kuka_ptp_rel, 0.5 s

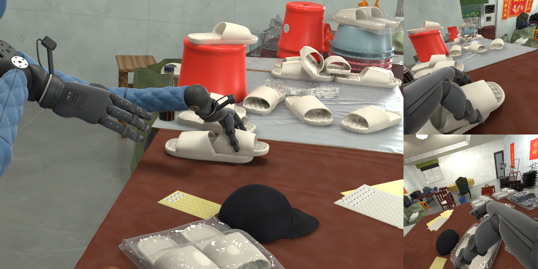R joints 98 42 -59 140 -134 92 -49, 512 -76 325, 42 69 -59, 88 -46 8, 96, tips 17 -13 122, 29 106 124, 6 107 125, -18 107 121. L joints 60 47 -33 75 11 -80 105, 701 557 60, 49 4 -87, -6 -99 -8, 68, tips 16 -3 125, 27 -89 125, 6 -87 125, -16 -87 122. Torso joints 217. Camera 824 -1283 765, -12 93 -35, 99 15 6

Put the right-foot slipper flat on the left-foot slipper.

L: PTP_REL {A1 -1.56, A2 1.23, A3 0.39, A4 2.65, A5 0.55, A6 -1.75, A7 0.04}
L: GRIP(53.5)
